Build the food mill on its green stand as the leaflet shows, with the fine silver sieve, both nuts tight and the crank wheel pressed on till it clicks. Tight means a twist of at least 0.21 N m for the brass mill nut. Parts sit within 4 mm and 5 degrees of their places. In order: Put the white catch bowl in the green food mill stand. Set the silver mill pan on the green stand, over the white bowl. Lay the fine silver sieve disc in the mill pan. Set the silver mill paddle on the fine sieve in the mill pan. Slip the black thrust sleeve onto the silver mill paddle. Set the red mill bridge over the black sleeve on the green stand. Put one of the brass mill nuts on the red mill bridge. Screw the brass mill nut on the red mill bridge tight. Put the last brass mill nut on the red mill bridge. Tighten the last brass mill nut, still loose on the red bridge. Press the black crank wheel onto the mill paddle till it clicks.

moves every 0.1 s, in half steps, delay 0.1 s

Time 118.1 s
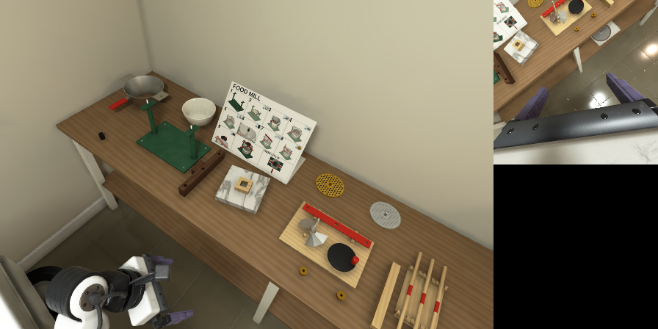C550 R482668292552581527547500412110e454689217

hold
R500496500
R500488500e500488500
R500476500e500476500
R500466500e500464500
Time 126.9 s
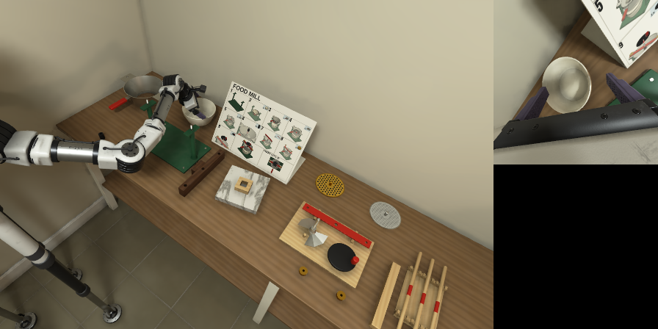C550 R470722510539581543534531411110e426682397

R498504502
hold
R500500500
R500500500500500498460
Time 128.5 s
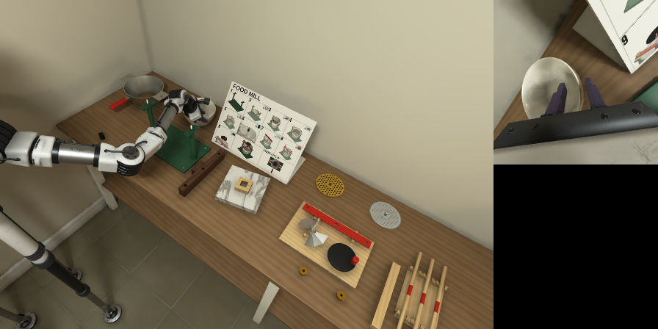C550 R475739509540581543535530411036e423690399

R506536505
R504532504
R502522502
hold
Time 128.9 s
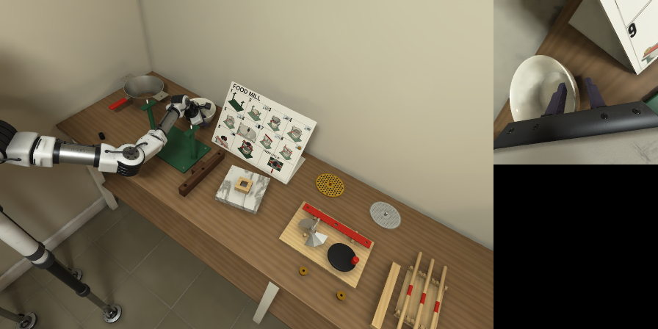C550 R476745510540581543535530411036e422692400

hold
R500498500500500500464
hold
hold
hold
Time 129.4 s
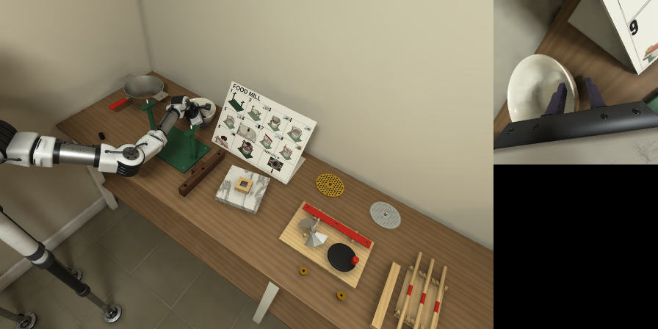C550 R476745510540581543535530411031e422692400

hold
hold
hold
hold
hold
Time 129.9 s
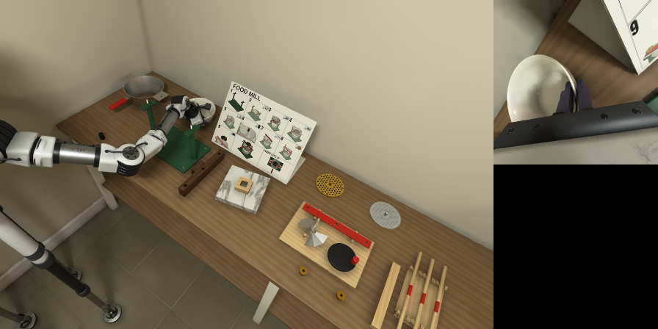C550 R476745510540581543535530411010e422692400

R500476500
R502450500
R502420502e515462493
R502406502504502500500e517454493
R506390499504508500500
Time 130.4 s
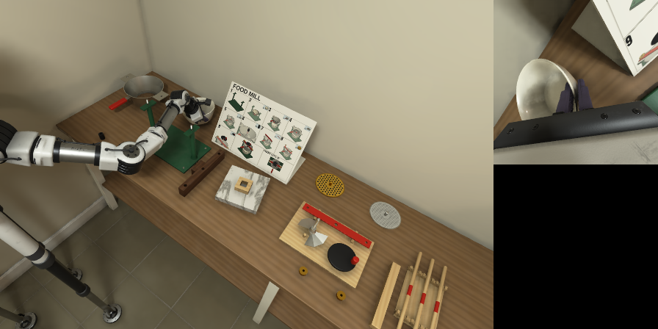C550 R477735510540581542535529411010e424685400

R510384499502510500500
R512380499502510500500
R510380499502512500500
R510382497502512500500
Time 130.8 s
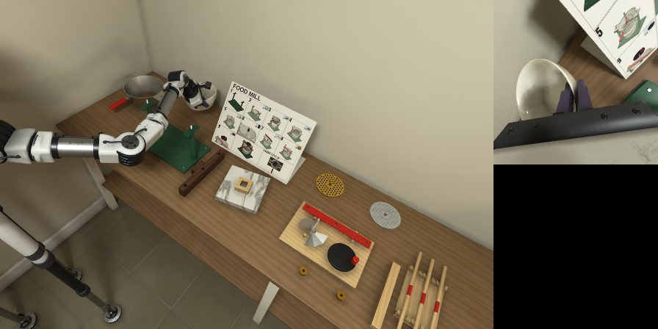C550 R479712510543581540529529409010e427674402

R509384493502512500500e507434511
R500392478502512500500
R486410459504514500500
R470464437504512500500
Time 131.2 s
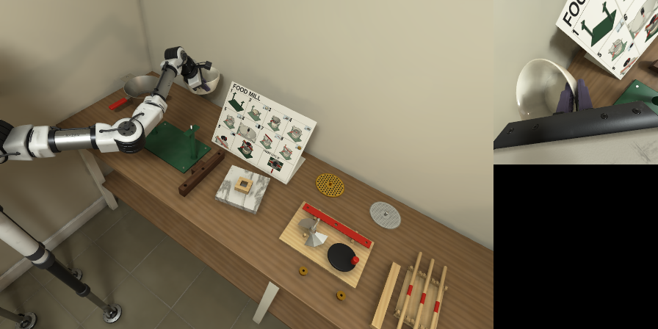C550 R480689507547581535521529407010e428663401

R457522422
R453566421500504502500e502550410
R452580427e496554413
R452582431e489558417
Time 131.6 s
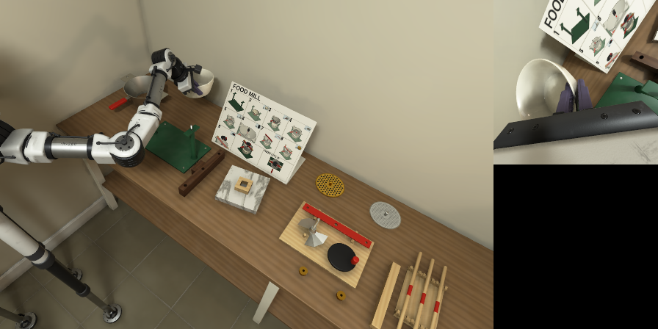C550 R471694492549581534516530406010e429670384

R452584429e483564418
R452584429e479560422
R452584431e473560421
R452582433e469556425
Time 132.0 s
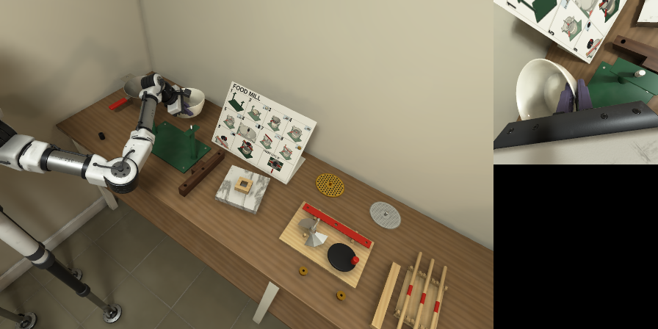C550 R462711478549581534516530406010e425682368

R452580433
R454580434
R456576436
R462562448
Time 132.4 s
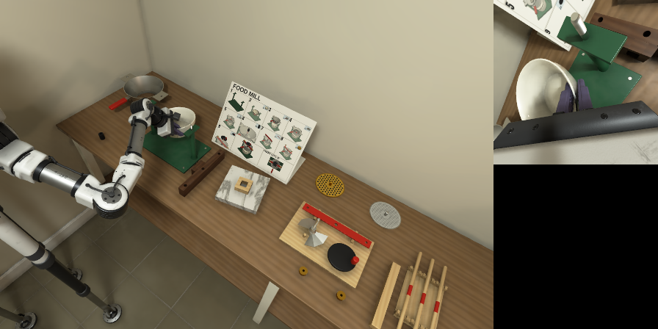C550 R452728464548581534516530406010e417693353

R473544463
R486522481
hold
hold
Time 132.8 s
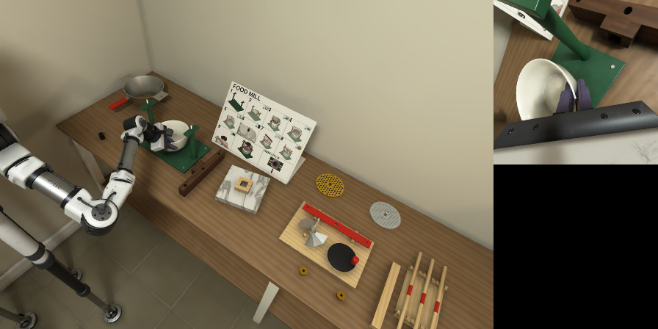C550 R447736457548581534516530406010e413697348

R500498500502502500500
hold
hold
R502500502508500503500
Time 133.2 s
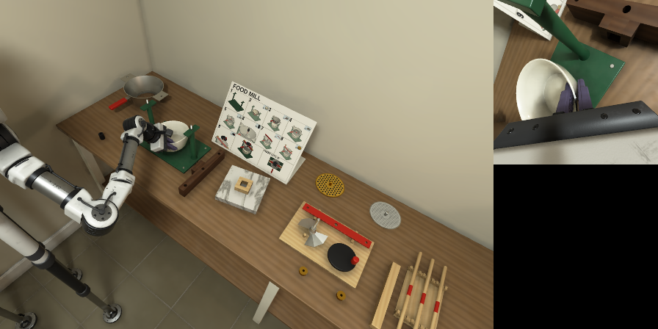C550 R447736457548581533515530406010e413697348

R504504502511500507500
R504508502513500509500
R504510504513500509500
R502518504511500507500
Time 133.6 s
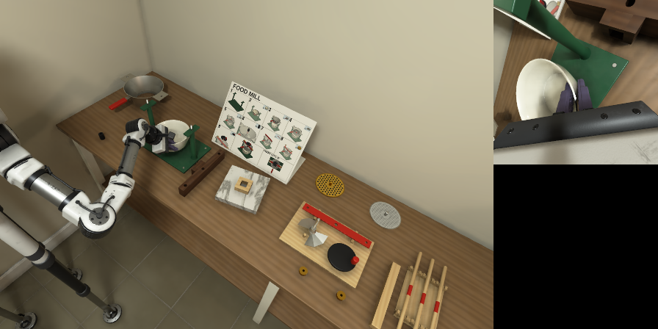C550 R448737458545581538513536408010e412699347

R500522502
R500516500
R500506500
R500500500504500502500
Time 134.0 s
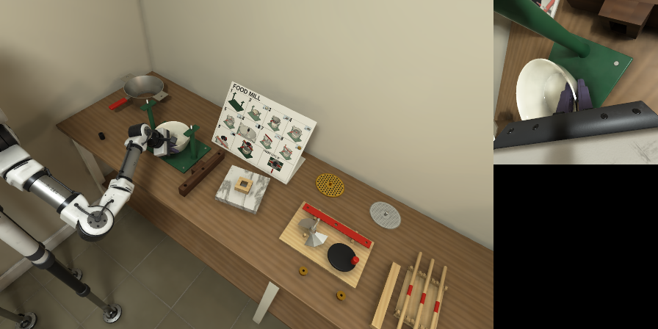C550 R449741458543581541513539409010e409702346

R498498500
hold
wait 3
R500500500
R500504500500500498500
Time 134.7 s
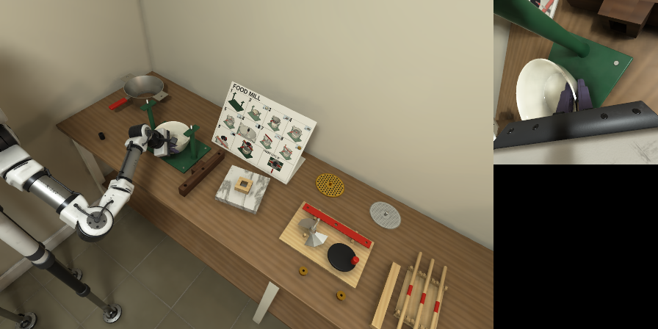C550 R448741458542581541512540409010e409702345

R500506500
R498502502
hold
hold
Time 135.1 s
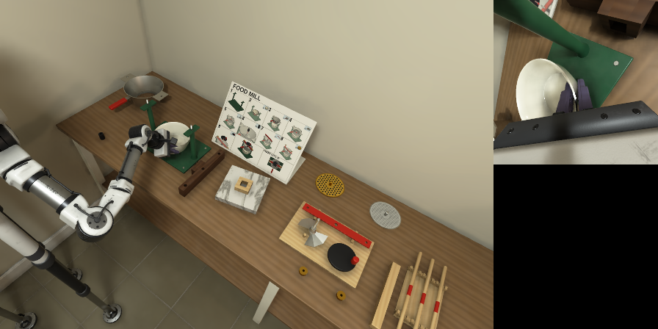C550 R448742458543580541512540409010e409702345

R500498500502500500500
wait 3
R502500500500500500526
hold
hold
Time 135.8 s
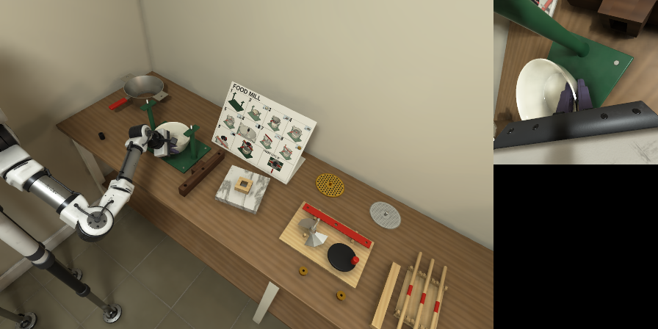C550 R449742459542581541512540409012e409702346

hold
hold
hold
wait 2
R496476496498500500500
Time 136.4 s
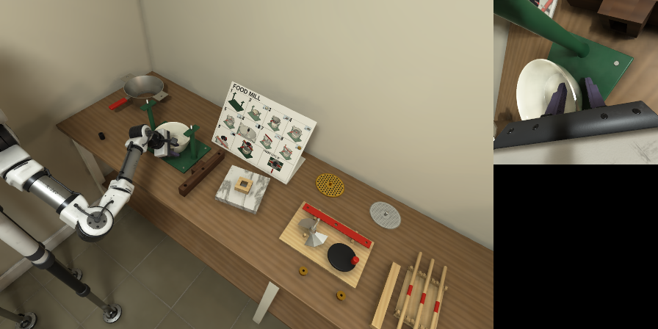C550 R449742458543581541512540409036e409702345

R491450493
R485426491
R477420490500500500492
R450436496
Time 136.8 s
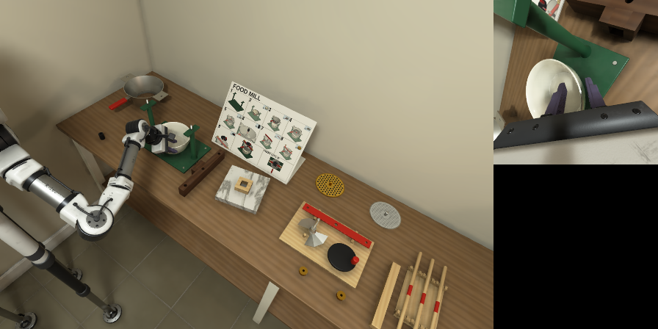C550 R447734457543581541512539409036e411698345

R419460503
R396482513
R392494520498502500500
R394500535
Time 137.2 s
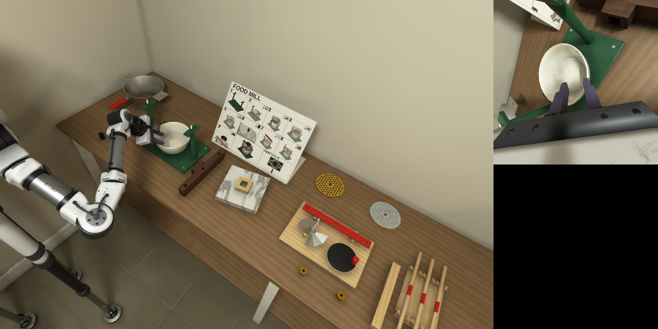C550 R429724458543581541512539409028e413697348

R401500551498502500500
R410500568
R420502581498502500500
R433502592
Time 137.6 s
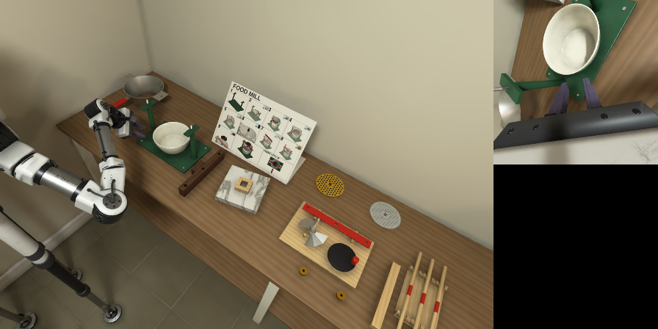C550 R410723469544581539511538408028e419700369

R445502599500502500500
R456502605500502500500
R464504607
R472504610
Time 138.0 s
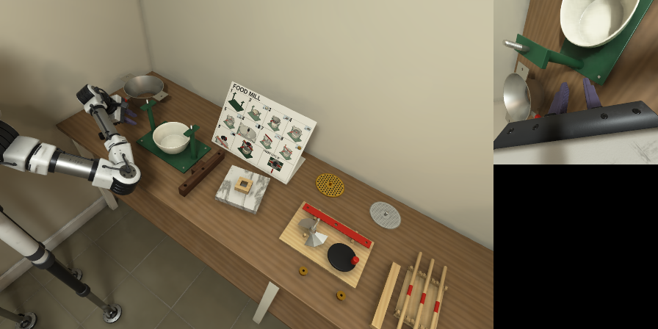C550 R399724489544581537509537408028e419700397

R478504610500502500500
R484506611
R488506613
R492506612
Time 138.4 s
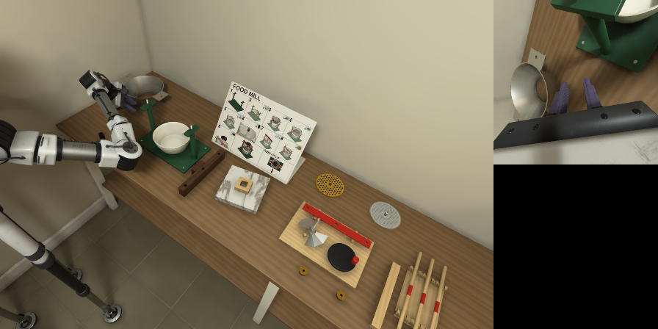C550 R394725512545582536508536407028e414697419

R494504606
R498504586500500500500
R500502562
R501502532
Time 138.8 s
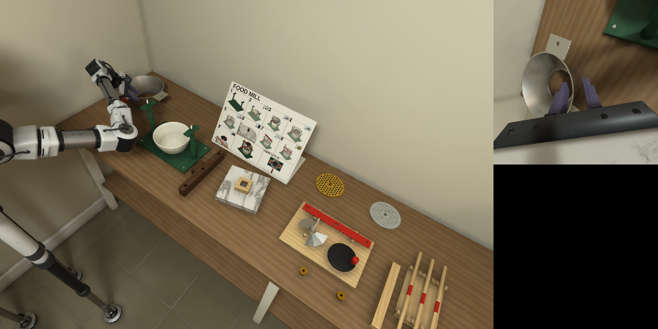C550 R393727532545582535508536407028e407693433

R503500510
hold
hold
hold
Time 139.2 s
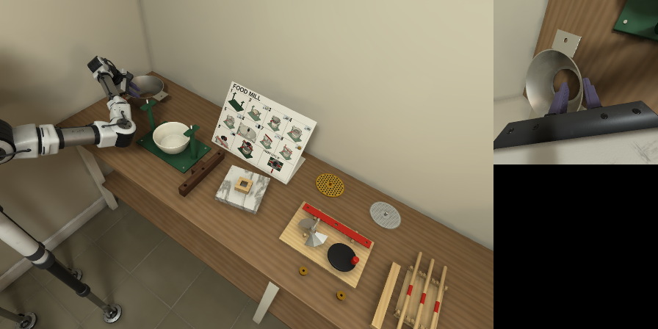C550 R393727534545582536508536407028e407693434

hold
R506520505502500500500
R509540509
R511550511
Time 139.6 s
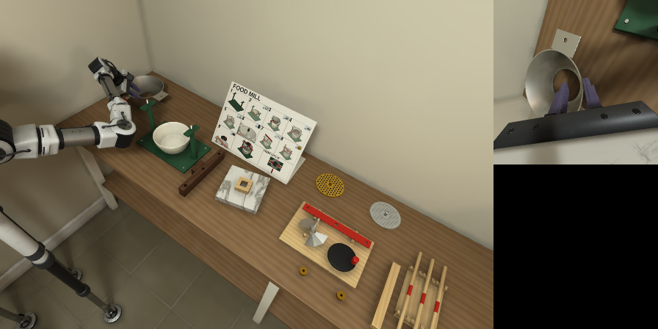C550 R394731535545582536508537407028e406695433

R509546511
R507542507
R508536505
R506522505
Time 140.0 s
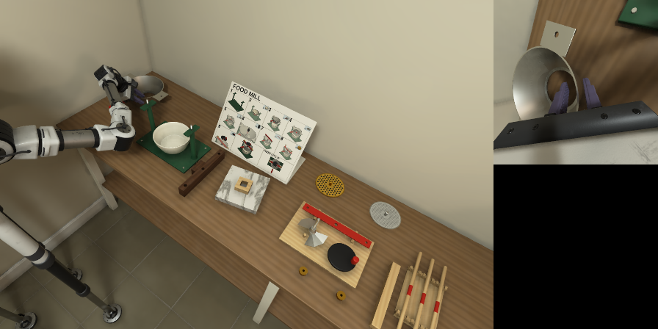C550 R396739537545582537508537407028e405698433

hold
hold
R500500498500500500472
hold
R500500500
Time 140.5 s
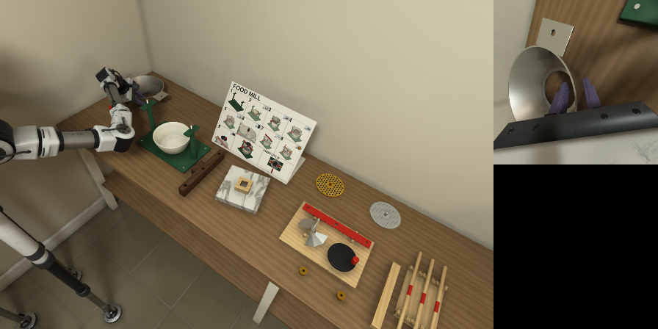C550 R396740537545581537508537407028e405699433

hold
hold
hold
hold
hold
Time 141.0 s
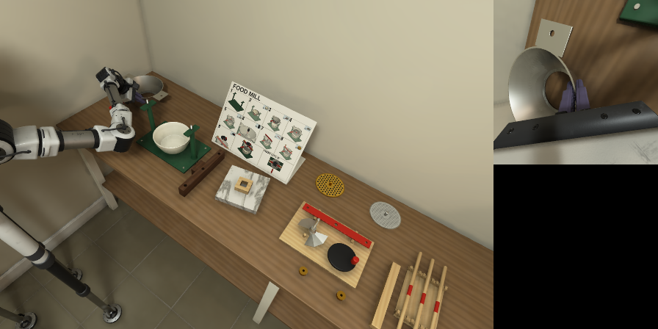C550 R396740537545582537508537407004e405699433

R500478500
R500454500
R508426501
R520412498
R539406493e527456492
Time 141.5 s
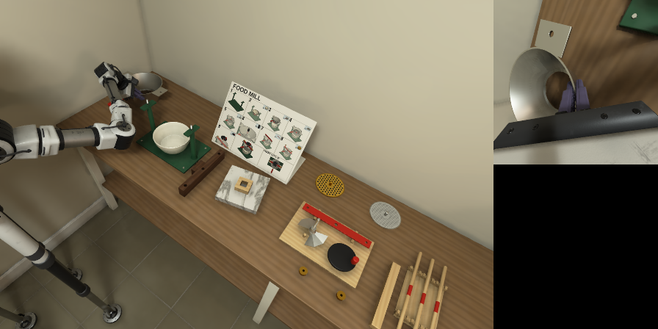C550 R396733537545582536508536407004e406695434

R555406491e531450487
R561406491
R563406490
R564408482
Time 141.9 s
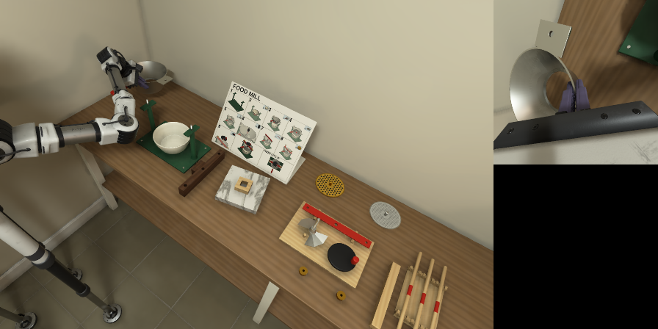C550 R406714536545582536508536407004e411686432

R567414474
R568424460
R571434448
R570446434
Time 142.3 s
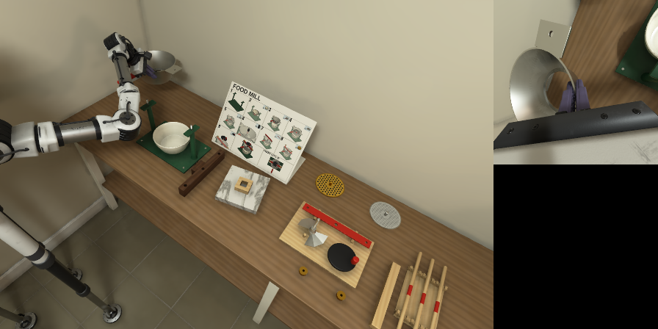C550 R420697530545582536508536407004e417678427

R567458424e535488423
R566470416
R562480411
R559490407
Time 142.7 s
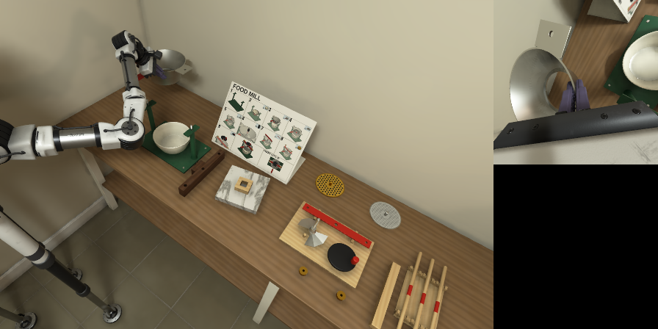C550 R436688513545582536508537407004e425676408

R555496405
R551500402
R543506399
R535512397
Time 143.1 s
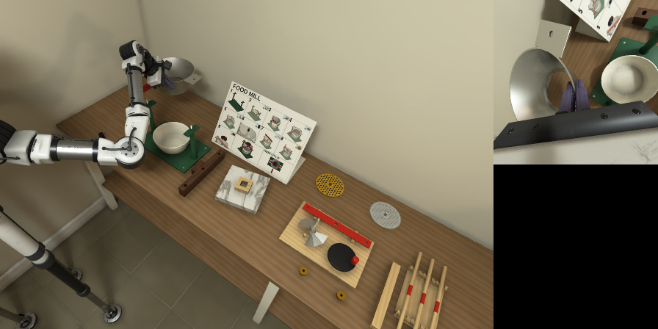C550 R447687493545582536508537407004e427681389

R526520394
R511528395e479542398
R495534397e471544399
R480540406e464548406
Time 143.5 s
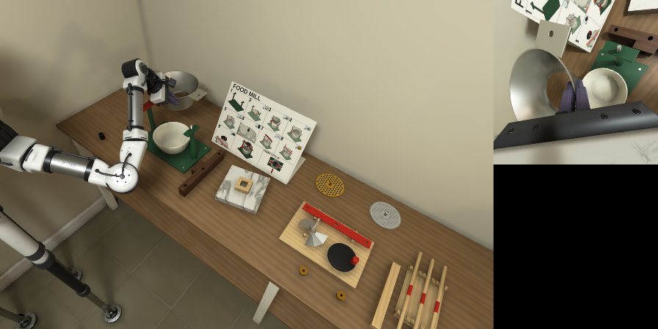C550 R451691474545581536508537407004e425687374

R471542415
R468540435
R472528455
R482516478
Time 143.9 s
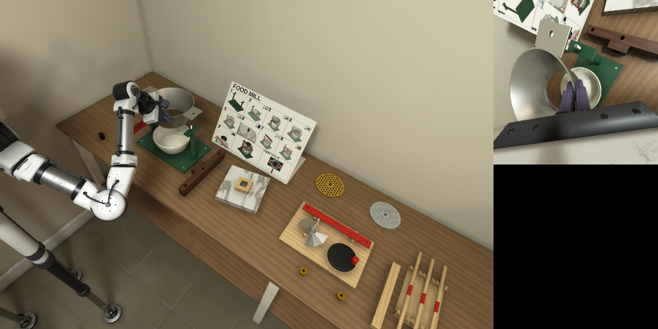C550 R446700456545581536508537407004e416698355

hold
hold
R500498502504500500500
hold
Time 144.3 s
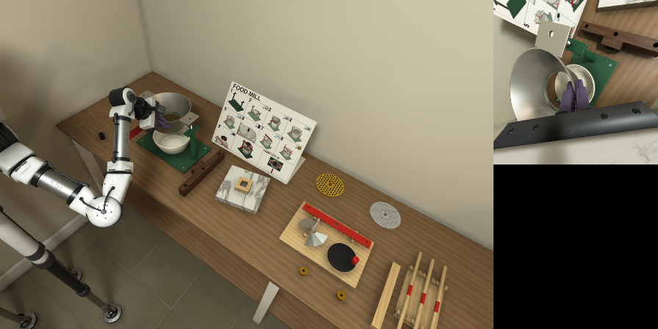C550 R445702454545582536508537407004e415699355

hold
R500508500504504502500
R500518500506506503500
R500524500506506503500
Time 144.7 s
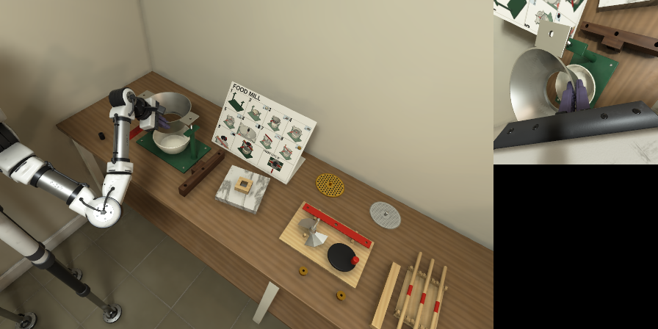C550 R445702454545581537507538408004e415699354

R498524500
hold
R498504498
hold
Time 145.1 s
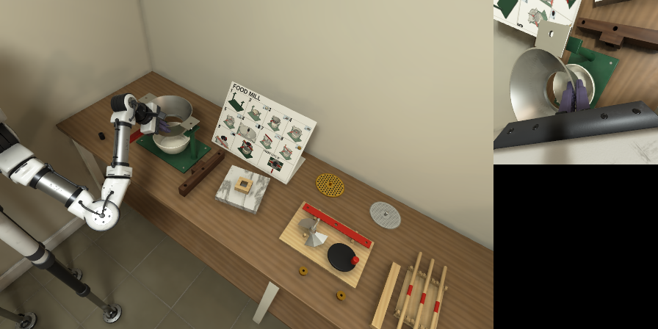C550 R445707454545581537504539408004e412703354

hold
hold
R500502500
R500508500
R500510500
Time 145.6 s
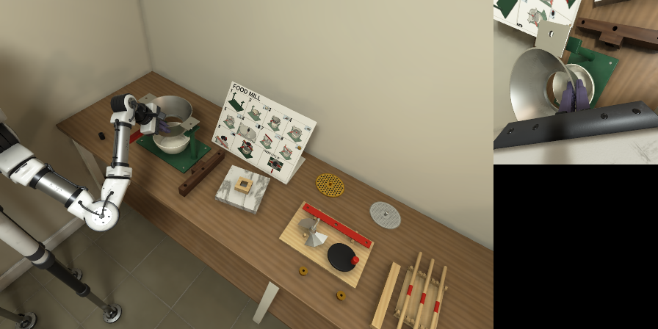C550 R445708454545581537504539408004e412703353

R500508500
R498510500500500502500
R498510500
R498510500
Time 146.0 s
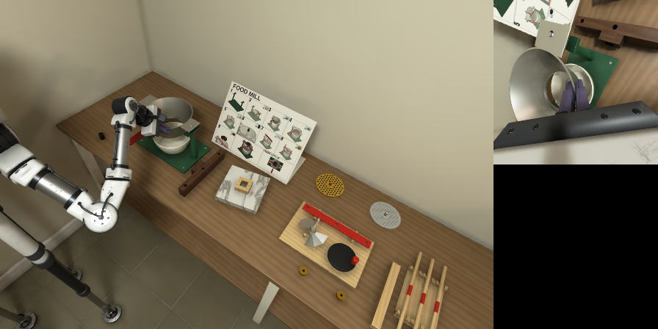C550 R445710454545581537504539408004e411705353

R500508500
R500508500
R500508500
R500510498
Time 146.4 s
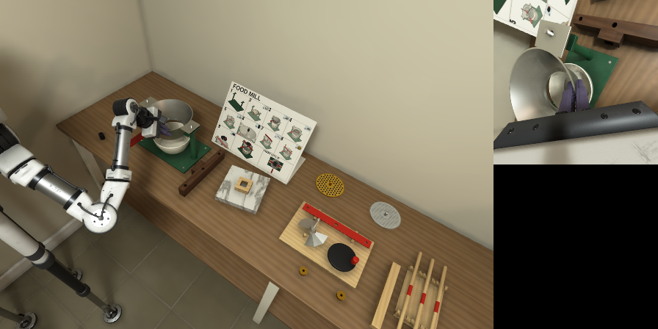C550 R445713454545582536504539408004e410706353

R500510498
R498508500
R498508500
hold
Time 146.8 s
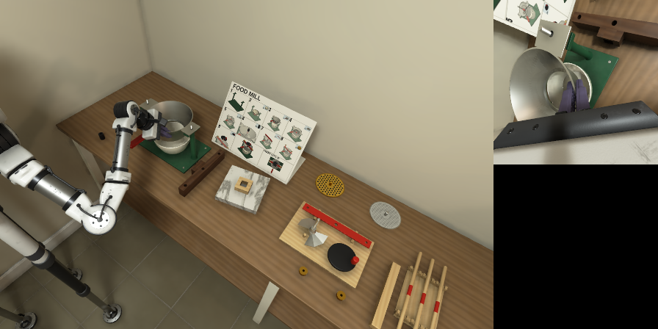C550 R445715454545582537504539408004e409707352

hold
R500498500502500500500
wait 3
R500500500500500500524
hold
hold
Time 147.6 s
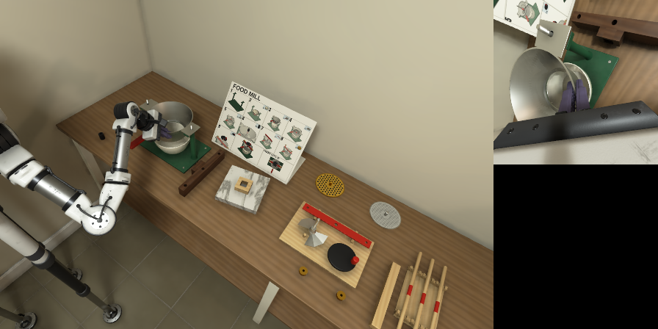C550 R445715454545581537504539408004e409707352

hold
hold
hold
hold
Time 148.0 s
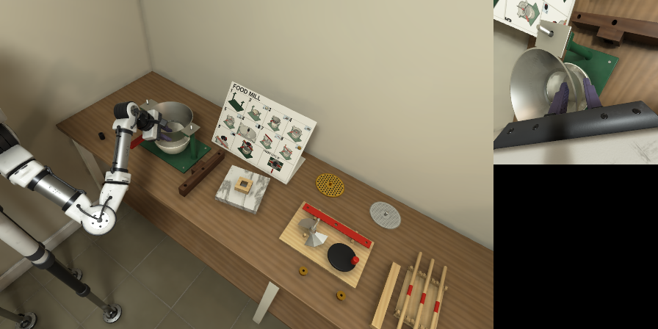C550 R445715454545581537504539408028e409708352

hold
R498476500
R498450500500500500507
R500426500
R500416500
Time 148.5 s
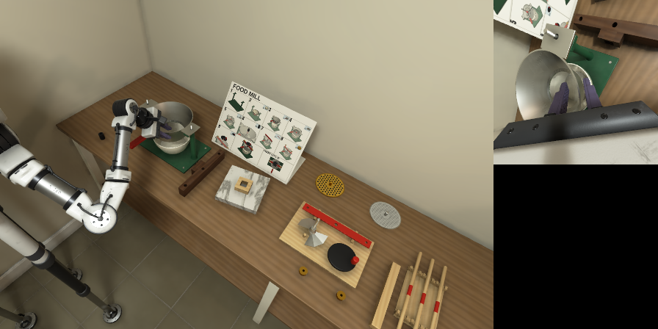C550 R444709454545581537504539408028e412703354

R500422500
R500440500
R500470500
R500490500
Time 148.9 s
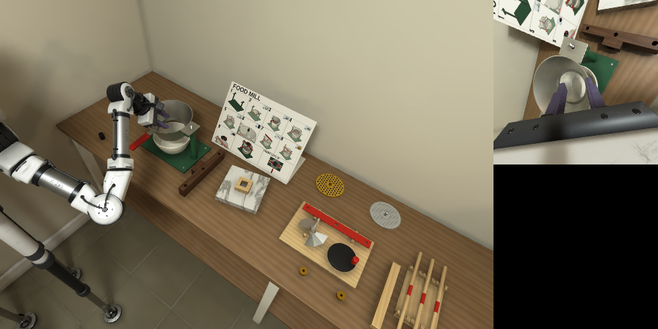C550 R445694454545581537504539408035e417696357

hold
hold
hold
hold
hold
